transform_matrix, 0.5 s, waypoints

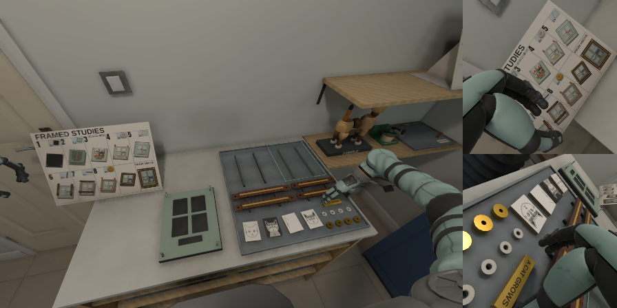R 383 -508 51, 0 0 -100, 0 100 0, 81, tips 12 -11 103, 20 89 104, 5 90 105. L 440 447 312, 0 0 -100, -97 25 0, 30, tips 12 -18 104, 17 -61 105, 4 -61 105. Base. Head -12 42. Camera 83 -17 665, 71 -15 -69, -20 -98 0
right matrix: -1.000 0.000 0.005 0.383 0.000 1.000 -0.001 -0.508 -0.005 -0.001 -1.000 0.051; gripper: 0.081; thumb: 0.012 -0.011 0.103; index: 0.020 0.089 0.104; middle: 0.005 0.090 0.105
left matrix: -0.246 -0.969 -0.002 0.440 -0.969 0.246 0.002 0.447 -0.001 0.002 -1.000 0.312; gripper: 0.030; thumb: 0.012 -0.018 0.104; index: 0.017 -0.061 0.105; middle: 0.004 -0.061 0.105
base: 0.000 0.000 0.000
head: -0.201 0.742

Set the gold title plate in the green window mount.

right matrix: -1.000 -0.001 -0.005 0.385 -0.001 1.000 0.001 -0.506 0.005 0.001 -1.000 0.019; thumb: 0.012 -0.010 0.103; index: 0.020 0.088 0.104; middle: 0.005 0.089 0.105
left matrix: -0.246 -0.969 -0.002 0.440 -0.969 0.246 0.001 0.447 0.000 0.002 -1.000 0.312; gripper: 0.031; index: 0.017 -0.060 0.105
